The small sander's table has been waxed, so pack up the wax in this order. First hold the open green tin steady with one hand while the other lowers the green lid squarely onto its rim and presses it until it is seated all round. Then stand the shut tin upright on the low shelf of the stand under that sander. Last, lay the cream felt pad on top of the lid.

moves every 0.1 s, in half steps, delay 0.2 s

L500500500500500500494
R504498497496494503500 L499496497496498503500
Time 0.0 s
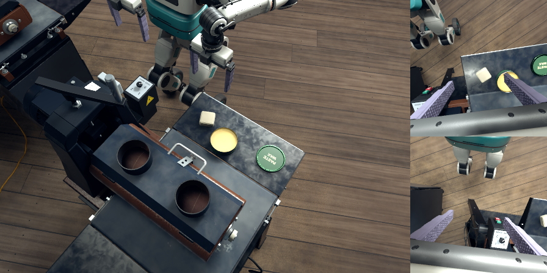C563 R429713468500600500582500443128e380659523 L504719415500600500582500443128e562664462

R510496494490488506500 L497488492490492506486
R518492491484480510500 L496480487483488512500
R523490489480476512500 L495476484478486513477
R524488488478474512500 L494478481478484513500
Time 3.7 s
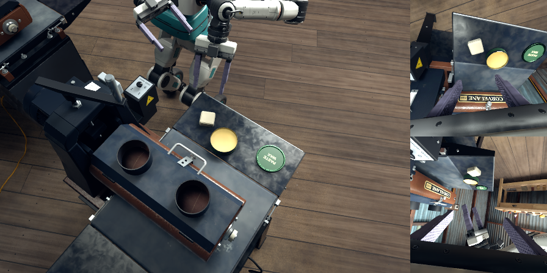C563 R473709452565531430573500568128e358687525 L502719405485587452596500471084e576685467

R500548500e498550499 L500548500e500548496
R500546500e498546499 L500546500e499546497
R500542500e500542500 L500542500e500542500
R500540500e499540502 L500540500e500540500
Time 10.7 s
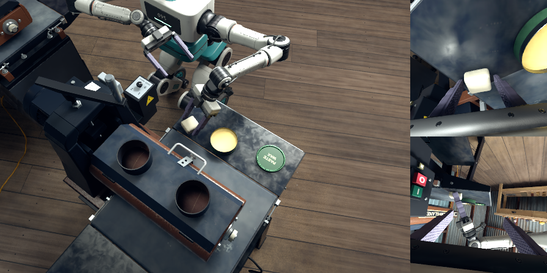C563 R473747452565531430573500568128e358725525 L483769395457587475550500414085e570724458

L500496500
L504480502
L506464501
L511454501500498500500
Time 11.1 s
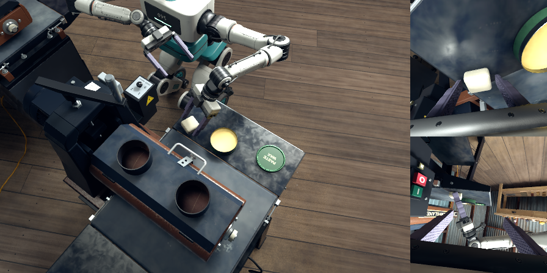C563 R473747452565531430573500568128e358725525 L483769395457587475550500413084e570724458

L516456499500492500504
L529466488500482500500
L543476477500472500517
L551488474500466500500
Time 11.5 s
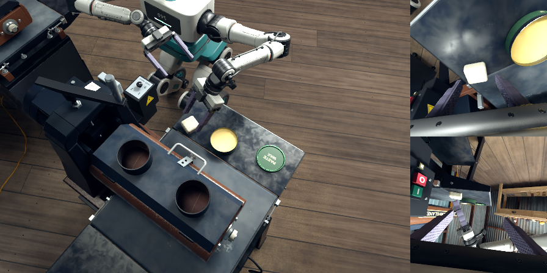C563 R473747452565531430573500568128e358725525 L486759395458587473554500416084e570721460

L552496473500464500512
L553500471500464500500
L554502469501464498513
L555504472501462498500
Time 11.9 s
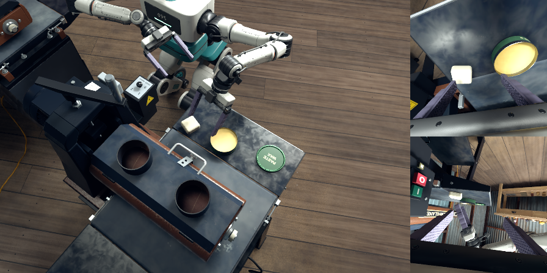C563 R473747452565531430573500568128e358725525 L497757389466586463574500432113e573723462

L554502473500462500500
L552502473500464500500
L549502473498466499500
L542502479499472497500
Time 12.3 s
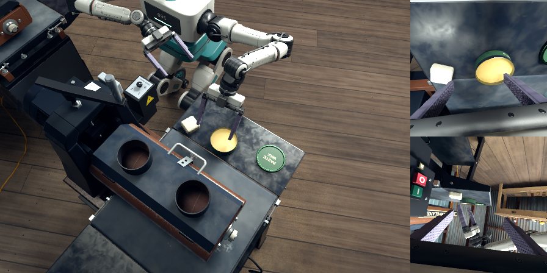C563 R473747452565531430573500568128e358725525 L509757383477587455590501456127e574725463

L532502485501480498500
L517500493500490500500
hold
hold
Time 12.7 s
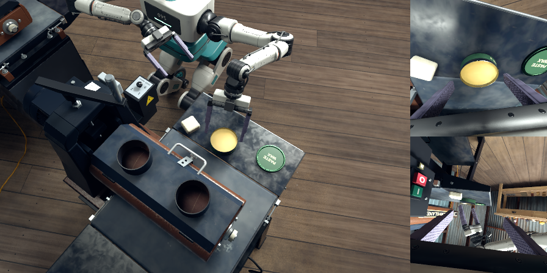C563 R473747452565531430573500568128e358725525 L518757378487587452597500474127e574724463

L498500499
hold
L498502499
L498512495
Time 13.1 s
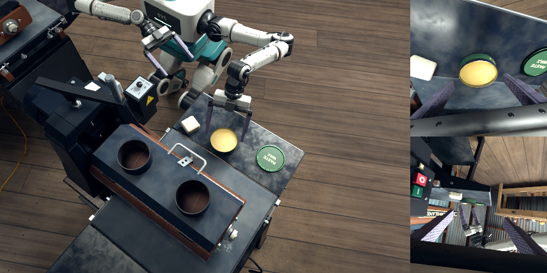C563 R473747452565531430573500568128e358725525 L518757378487587452597500474127e574724463

L498526490
L499534488
L497536492
L498530495
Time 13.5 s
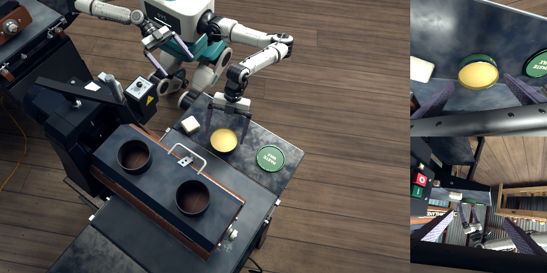C563 R473747452565531430573500568128e358725525 L518761377487587452597500474127e574726463

L499520497
L498510499
hold
hold
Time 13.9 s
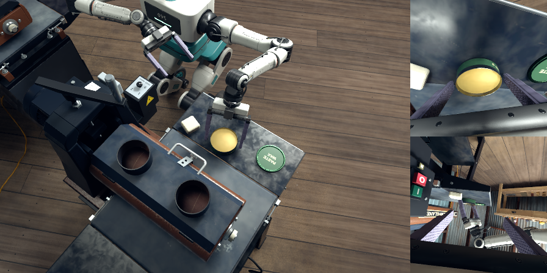C563 R473747452565531430573500568128e358725525 L517767376487586452597500474127e575730462

L500500500500500500460
L500500500500500500460
L500500500500500500460
hold
L500500500500500500460
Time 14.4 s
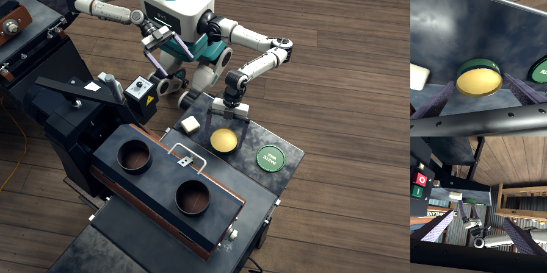C563 R473747452565531430573500568128e358725525 L517767376487586452597500474115e575730461

L500498500500500500490
L500498500500500500490
L503490499500500500490
L503482499
L500478500
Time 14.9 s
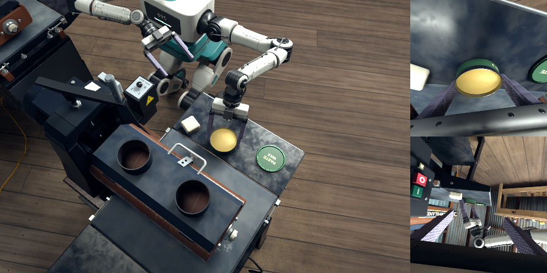C563 R473747452565531430573500568128e358725525 L517767376487587452597500474108e575730461

L497480501
hold
L500494500
hold
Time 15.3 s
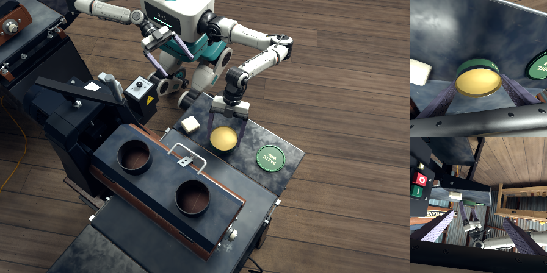C563 R473747452565531430573500568128e358725525 L517763376487587452597500474108e574726462

hold
L495498515500504500500
L490500533500508500500
L484498546500512500500
L478498552500516500500e512526511
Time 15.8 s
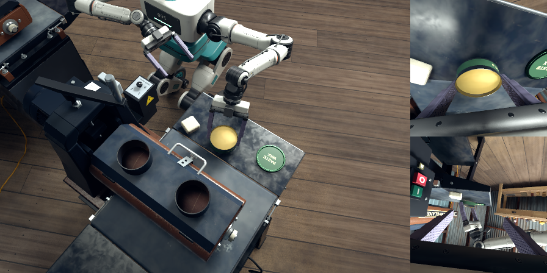C563 R473747452565531430573500568128e358725525 L517763377486587452596500473108e574727462

L476498562500520500500e520488535
L475498575500522500500e525466553
L470498586500524500500e523464556
L468500589503524499500
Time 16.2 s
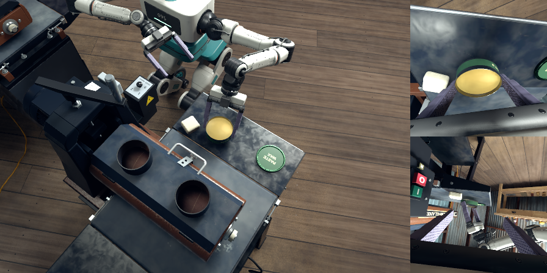C563 R473747452565531430573500568128e358725525 L512763388481586453592500462108e578732466

L470500586503524499500
L471500579500524500500
L476504566500520500500
L480510553502516501500
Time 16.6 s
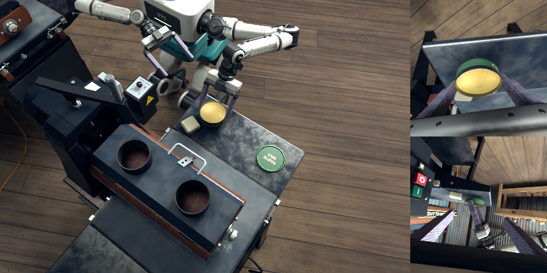C563 R473747452565531430573500568128e358725525 L506763407473587458584500446108e583726477

L487514534502510501500
L494516517500506500521
L497512505
hold
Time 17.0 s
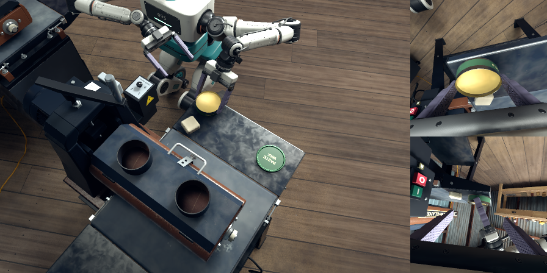C563 R473747452565531430573500568128e358725525 L501766419468587462577500436108e585725484

hold
hold
hold
hold
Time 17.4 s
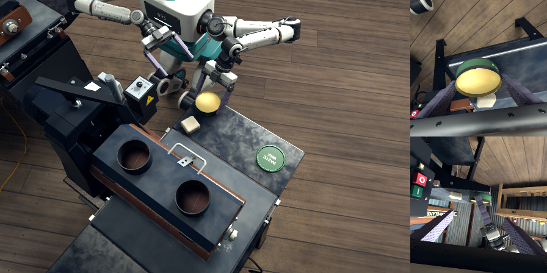C563 R473747452565531430573500568128e358725525 L501767420467587462576500435124e585725485

R508506493 L501488503
R515514483 L503472504
R525524472 L506464501
R534530464 L510464498500498500500
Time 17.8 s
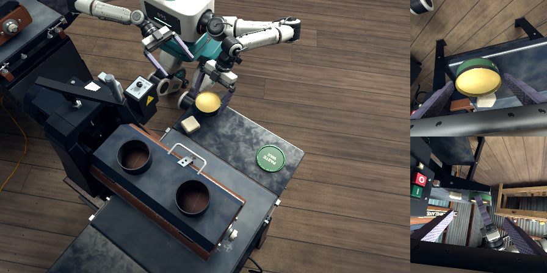C563 R474747452565531430573500568128e359726524 L501766420468587462576500435128e585725484

R540538455 L521470486499494502500
R545542451 L533478470499490502500
R543538455 L548486455497486501500
R535534462 L561496441496482503500
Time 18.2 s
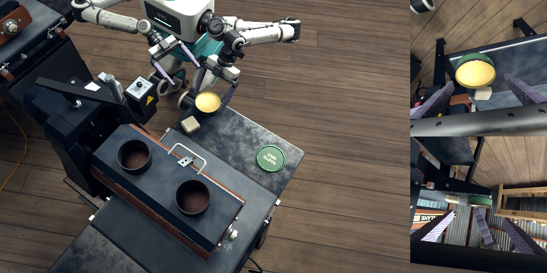C563 R481754444565532431573500568128e366732516 L504758419468586461577500437128e585725484

R528526472 L567500433496480503500
R520518479 L572500429495478502500
R510510489 L573500427495478502500
R504502497 L574500430495478502500
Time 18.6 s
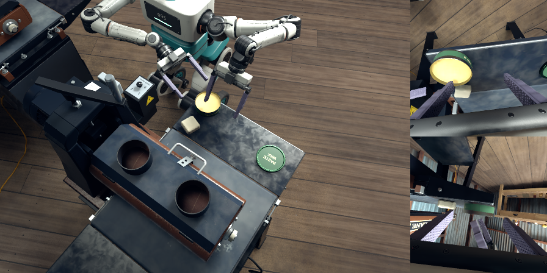C563 R489761435565531430573500568128e375738509 L516757407472585456585501447128e585725487

L574500430495478502500
L574500430496478500500
L572502429494478499500
L572502429493478501500
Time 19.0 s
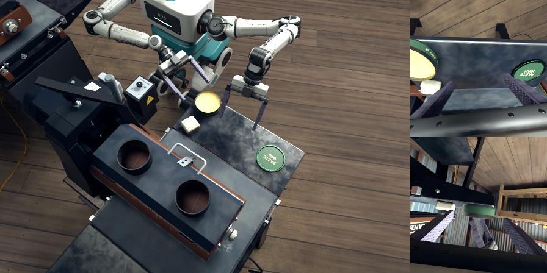C563 R490763434565531430573500568128e377739507 L533757391478583449592501462128e585725486

L574500430495478502500
L571500431496478500500
L562500439494480499500
L552500450494484499500
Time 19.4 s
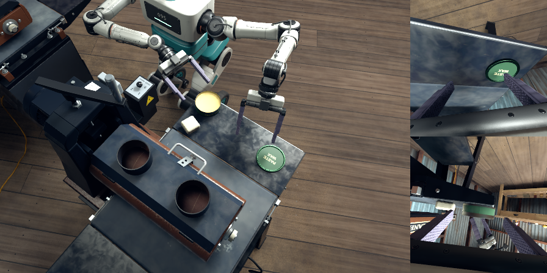C563 R490763434565531430573500568128e377739507 L549757375486581443597501477128e584726480

L540498460496488500500
L528500472498492499500
L514498485498494499500
L505498494
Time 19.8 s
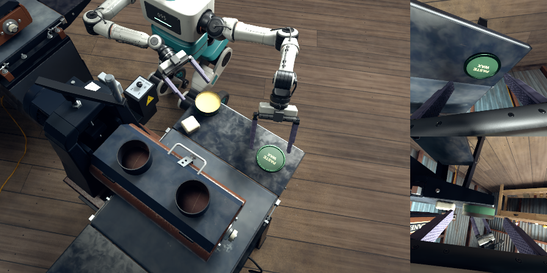C563 R490763434565531430573500568128e377739507 L561757363493579440599501489128e581729473

hold
hold
R513508487 L499518497
R526516471 L501536494
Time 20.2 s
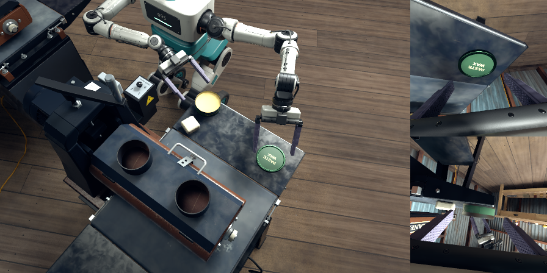C563 R490763434565531430573500568128e377739507 L563757361495579439600500492128e581730472

R535524462 L501546489
R538524461 L500546491
R532520467 L501538494
R522514478 L501526494
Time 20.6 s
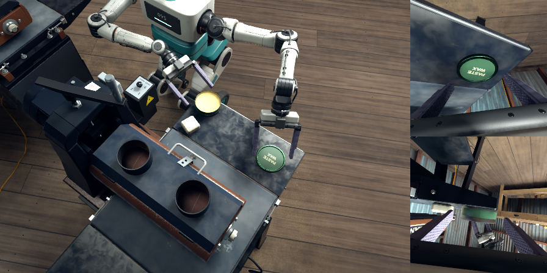C563 R495766428565531430573500568128e382741504 L563764360495579439600500492128e581730472

R510506489 L499512497
hold
L500500500
R500500500500500500460 L500500500500500500460
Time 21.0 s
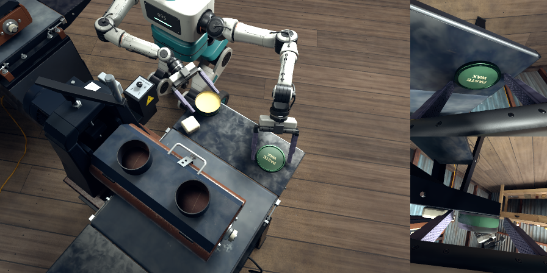C563 R500769423565531430573500568128e389743502 L563770358495579439600500492128e581730472

R500500500500500500460 L500500500500500500460
R500500500500500500460 L500500500500500500460
hold
R500500500500500500460
R500500500500500500490 L500500500500500500460
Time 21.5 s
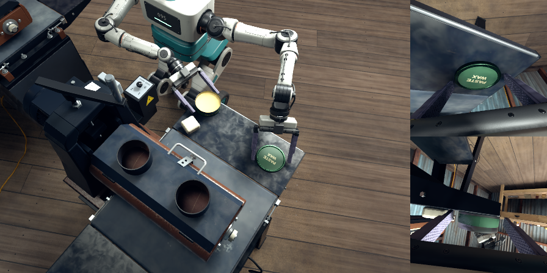C563 R500769423565531430573500568118e389744502 L563770359495579439600500492128e581730472

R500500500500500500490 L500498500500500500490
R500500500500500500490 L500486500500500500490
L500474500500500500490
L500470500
